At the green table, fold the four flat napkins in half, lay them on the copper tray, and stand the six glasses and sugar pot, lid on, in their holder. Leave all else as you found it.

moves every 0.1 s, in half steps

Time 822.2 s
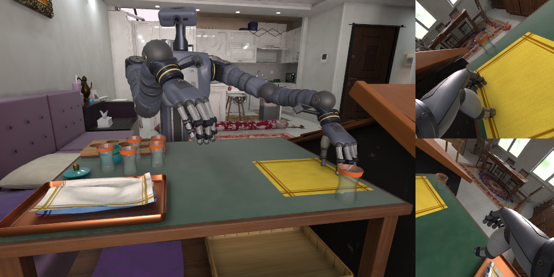C516 R494534376517599500557490418062t515508624i521585626m504585625r487585622l473588610e443528458 L595568414497600496485503599062t515492625i521415626m504415626r488414622l472412610e569520514

R506502502498498499500
R515500504497494498500
R526498505497490495500
R538496507493486492500e504494498
R547496512492484491500e503496500
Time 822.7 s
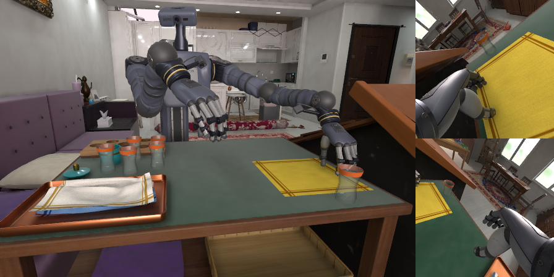C516 R500533377521598499563486423062t515508624i521585626m504585625r487585622l473588610e444528458 L595568414497600496485503599062t515492625i521415626m504415626r488414622l472412610e569520514

R554494515490480487500e506498502
R565492518490476484500e509496502
R572490522488476483500e512496502
R579486526486476479500l500501500e513498503
R584484533486474476500e513498506
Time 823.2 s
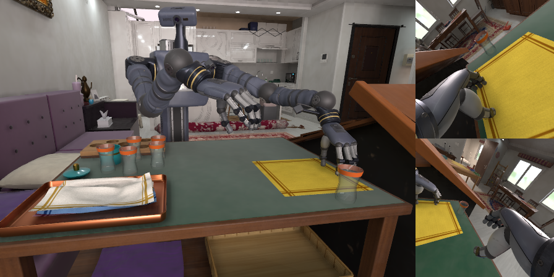C516 R522529383538592494575465443062t515508624i521585626m504585625r487585622l473589609e447528459 L595568414497600496485503599062t515492625i521415626m504415626r488414622l472412610e569520514

R585482537486474473500l500499500e513498506
R587478538485476470500l500499500e516498505
R587476541488478467500e516498505
R585472544489482466500l500500499e515500507
R580472543490486464500l500500499e517500508
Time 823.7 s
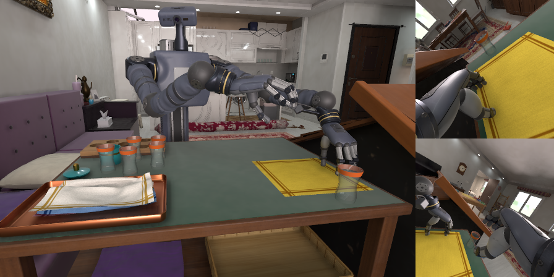C516 R547521395565576494570438465062t515508624i521585626m504585625r487585622l474583611e451528462 L595568414497600496485503599062t515492625i521415626m504415626r488414622l472412610e569520514

R576472540493490464500l499504499e518498509
R570474535496494463500e521496509
R564476528499500466500e520496511
R558484523503506467500l499501499e519498508
R550492514506512469500e520500511
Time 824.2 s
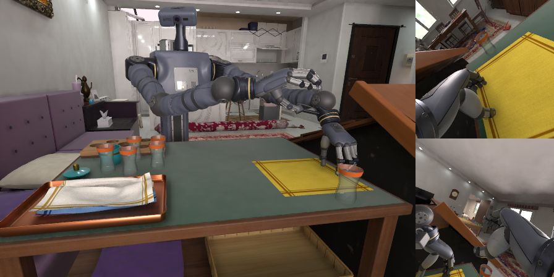C516 R566514403586551493546418466062t515508624i521585626m504585625r487585622l473584611e456528464 L595568414497600496485503599062t515492625i521415626m504415626r488414622l472412610e569520514

R545504505511518476500e520500513
R540516498515522481500l499504498e521498512
R532522492516524487500e518496512
R523518490513526493500e512492504
R516508492512524497500e504486495
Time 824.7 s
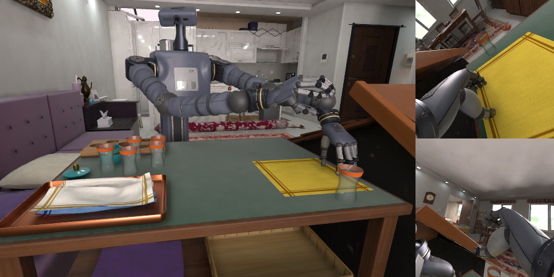C516 R575517401588542479526419447062t515508624i521585626m504585625r487585622l474584611e461528468 L595568414497600496485503599062t515492625i521415626m504415626r488414622l472412610e569520514

R512504494513524500500e499482489
R510512497513522506500e497480488
R507534501517522514500l500500499
R501542498519522518500l499504499
R495546493521522519500
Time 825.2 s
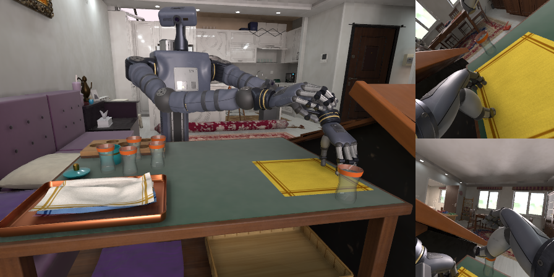C516 R576522401579552469520429433062t515508624i521585626m504585625r487585622l474582611e460524465 L595568414497600496485503599062t515492625i521415626m504415626r488414622l472412610e569520514

R490544490524520521500
R485546490524520524500l500501499e504464488
R479548494524520524500l500501499e503460487
R472548496524518527500l500500499e503464490
R469548501523516529500l499504499e503468492
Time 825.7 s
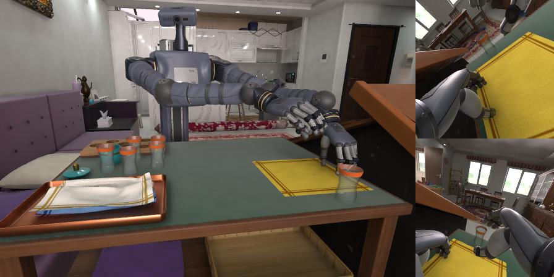C516 R569537398556577470520453414062t515508624i521585626m504585625r487585622l474583611e462516463 L595568414497600496485503599062t515492625i521415626m504415626r488414622l472412610e569520514

R465548505523514529500e505470491
R464546507523512529500e501468493
R463540509522512527500l499501499e504472495
R463536511520510526500e501472496
R463532514519508525500e501478496
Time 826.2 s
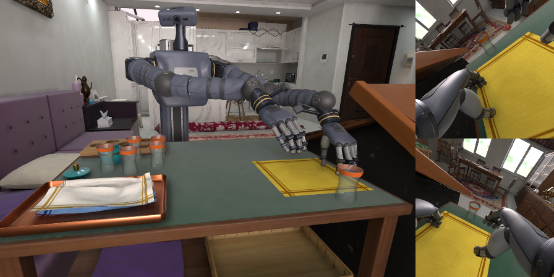C516 R558549401531594483518476405062t515508624i521585626m504585625r487585622l474583611e462509461 L595568414497600496485503599062t515492625i521415626m504415626r488414622l472412610e569519514

R464528513517508524500l499505498e501478498
R466524514517508521500l499505498e504478498
R470518512515506517500e500482497
R474516513513504516500l500500499e501484498
R479514511510504513500l499504499e503488500
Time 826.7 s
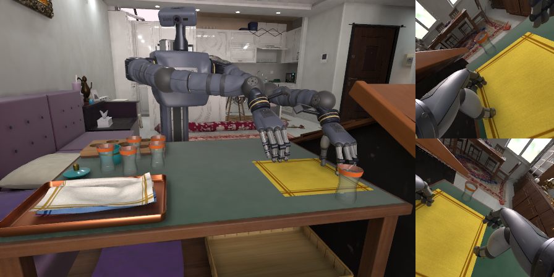C516 R549555405513599495515493401062t515508624i521585626m504585625r487585622l474582611e462505461 L595568414497600496485503599062t515492625i521415626m504415626r488414622l472412610e569520514

R484508508508502509500e501490498
R488506506505502507500e501490498
R492504504503502505500l500501499e503488500
Rl500501499e502494501
Rl500500499
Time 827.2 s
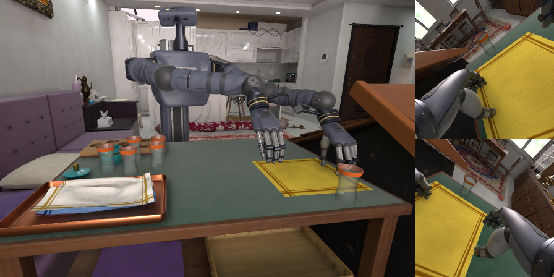C516 R546556406509600498514497401062t515508624i521585626m504585625r487585622l474584611e463503461 L595568414497600496485503599062t515492625i521415626m504415626r488414622l472412610e569520514

Rl499500500
Rl498505499
R500504500
R502508501
R504510501
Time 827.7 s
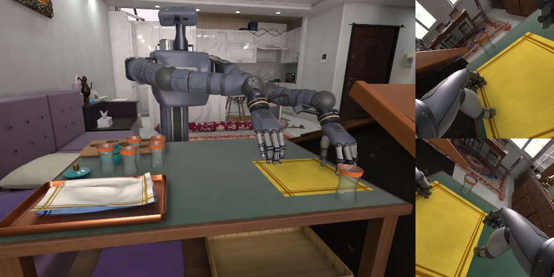C516 R546557407508600498514497401062t515508624i521585626m504585625r487585622l472588610e463504461 L595568414497600496485503599062t515492625i521415626m504415626r488414622l472412610e569519514

R504514501
R504520501
R507524501
R507526501
R509528502
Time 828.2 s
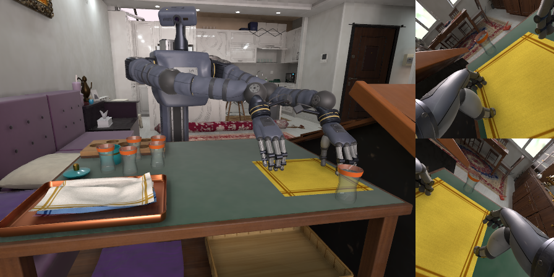C516 R548562407508600499514497401062t515508624i521585626m504585625r487585622l472588610e466506464 L595568414497600496485503599062t515492625i521415626m504415626r488414622l472412610e569519514

R509528502
R506524499
R504522501
R504520501
R504514501501498498500
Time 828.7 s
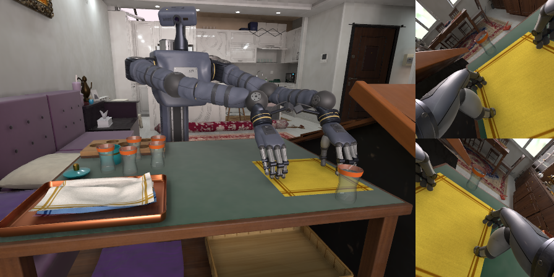C516 R550568407509600499514497401062t515508624i521585626m504585625r487585622l472588610e470510468 L595568414497600496485503599062t515492625i521415626m504415626r488414622l472412610e569519514

hold
R500504500
hold
hold
hold
L500504500
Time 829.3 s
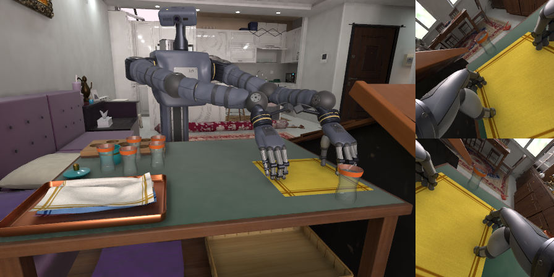C516 R550569407509600499515498401062t515508624i521585626m504585625r487585622l472588610e470510468 L595568414497600496485503599062t515492625i521415626m504415626r488414622l472412610e569519514

R500504500 L500508500
R501506498 L500510500
L498508499
L500510500
R500506500 L501512498
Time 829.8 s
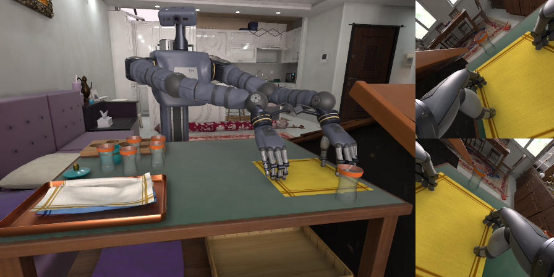C516 R550569407509600499515498401062t515508624i521585626m504585625r487585622l472588610e470510468 L595569414497600496485503599062t514492625i521415626m504415626r488414622l472412610e568519514

hold
R501506498 Lt501499500
R501508498
Rt500502500i500498500m500498500r500498500l500499500 Lt501497500i500502500m500501500r500502500l500502500
R501508498t500505500m500499500r500494500l500494500 Lt501496500i500501500r500506500l500506500
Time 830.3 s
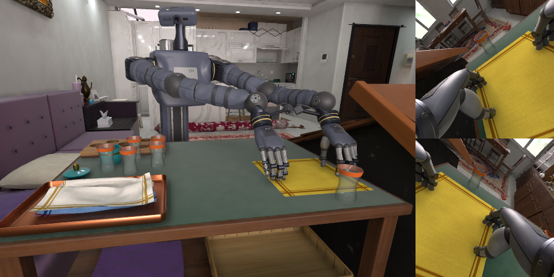C516 R550569407509600499515498401061t515508624i521584626m504585625r487584622l472587610e470510468 L595569414497600497485503599061t515492624i521416626m504415626r488415622l472414610e568519514

Rt500508500i500497500m500498500 Lt501492500i500503500m500503500
R501510498t500509500i500497500m500497500l500496499 Lt501492500i500503500r500504500
Ri500497500r500498500l500498499 L500512497t501492500r500502500l500502499
Rm500497500r500498500l500498500 L500514497t500499500i500499500m500499500r500496500l500496500
Rt500506500i500498500m500497500r500497500l500497500 Lt500499500i500500499m500501500r500499500l500498500
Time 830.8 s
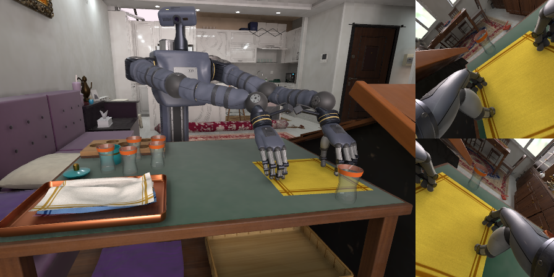C516 R550569407509600499515498401053t515513624i521580626m504583625r487579622l473580609e470510469 L595569414497600497485503599058t514490624i521418626m504417626r488418622l472416610e568519514

Rt500505500m500497500r500497500 Lt501495500i500503500m500502500r500504500l500504500
Rt500504500l500498500 Lt501491500i500505500
Rm500498500r500498500l500498500 Lm500502499
Rt500503500m500498500r500498500 Lt501496500i500501500m500501500r500498500l500497500
Rt500502500r500499500l499500500 L501512496t501495500i500502500m500502500r500503500l500502500
Rt500501500r500503500l500503500 Lt501492500i500503500m500502500l500503500
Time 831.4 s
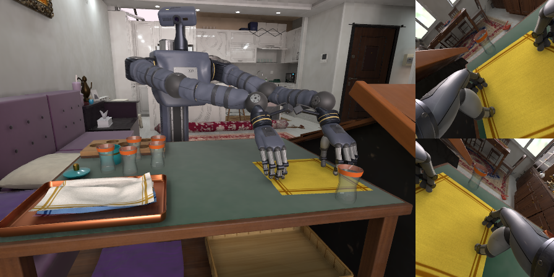C516 R550569407509600499515498401050t515514625i521579626m504580625r487575622l473577609e470510469 L595569414497600497485503599053t515490624i521422625m504421625r488423622l472420609e568519514

Rt500501500r500505500l500505500 Lt501491500i500504500m500502500r500504500l500504500
Rt500502500i500498500m500497500r500502500l500502500 Lt501498500i500501500m501500500r500498500l500498500
Rt500505500m500499500r500496500l500496500 Lt501494500i500502500m500502500r500503500l500503500
Rt500509499i500496499m500498499 L500514497t501491499i500503499
Ri500496499r500496500l500496500
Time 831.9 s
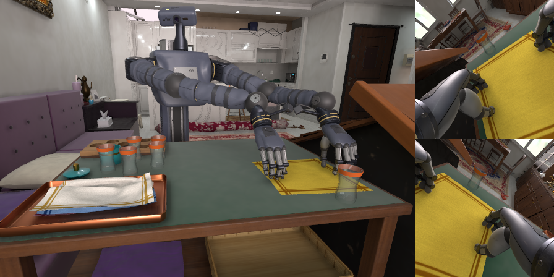C516 R550569407509600499515498401049t515514625i521577626m504579625r487576622l472578609e470510469 L595569414497600497485503599049t514489624i521426625m504423625r488426622l472424609e568519514

Rt500509499m500498500r500498500l500498500 Lt501492500i500502500m500502500r500502500l500502500
Rt500507499i500498500m500498500r500498500l500498500 L501512496500500500500t501492500i500502500m500502500r500502500l500502500
Rt500499501i500501501m500499501r500502500l500502500 Lt501492500i500502500m500502500
R502506497t500501500i500500501r500498500l500498500 L500506497t501491499i500503500m500502500r500502500l501503500
R501506498t500506499i500497500m500498500l500497500 L501506498m500503500r500502500
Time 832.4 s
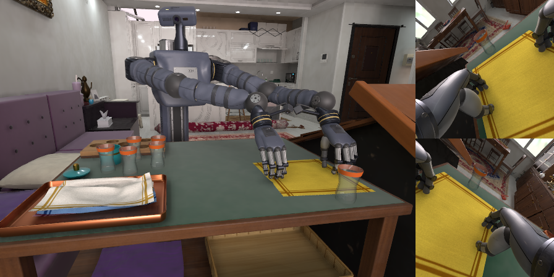C516 R550569407509600499515498401040t515521624i521575626m504576625r487574622l473576609e471510469 L595569414497600497485502599038t515481624i521430625m504426625r488431622l472429609e568519514

Rt500507499i500495499r500496500l500496500 Lt500494499i500503500m500503500r500503500l500503500
Rm500498500l500497500 Lt500495500i500503500m500503500r500503500l500503500
Rt500503500i500497500m500498500r500498500l500498500 Li500503500m500503500r500503500l500503500
Rt500491501i500505501m500500501r500506500l500506500 Lt500506501i500492500m500495500r500493500l500491500
Lt499508501m500495500r500490500
